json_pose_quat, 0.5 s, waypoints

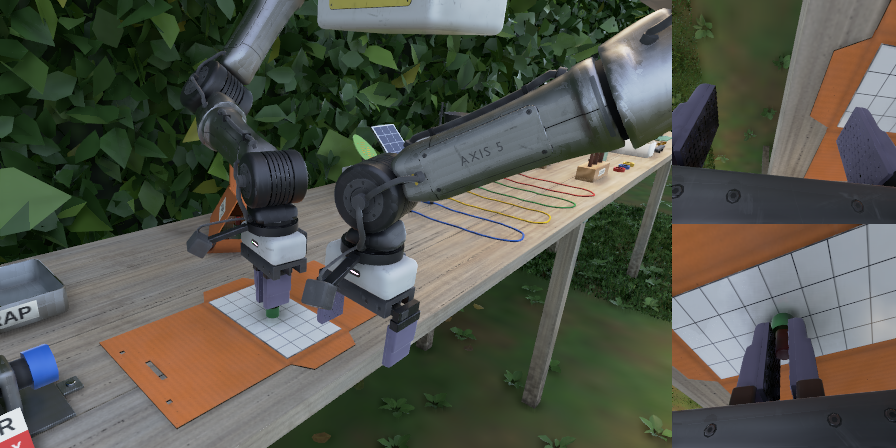R 340 133 38, 0 0 -100, 0 -100 0, 11. L 314 300 64, 1 -5 -100, 16 -99 5, 94. Base. Camera 635 655 377, -57 -74 -35, -80 60 5
{"right": {"position": [0.340, 0.133, 0.038], "rotation": [0.000, 1.000, 0.001, 0.000], "gripper": 0.011}, "left": {"position": [0.314, 0.300, 0.064], "rotation": [0.025, 0.996, 0.080, 0.002], "gripper": 0.094}, "base": [0.000, 0.000, 0.000]}

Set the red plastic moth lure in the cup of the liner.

{"right": {"position": [0.340, 0.133, 0.036], "rotation": [0.000, 1.000, 0.000, 0.000], "gripper": 0.022}, "left": {"position": [0.313, 0.300, 0.064]}, "base": [-0.001, 0.000, 0.000]}
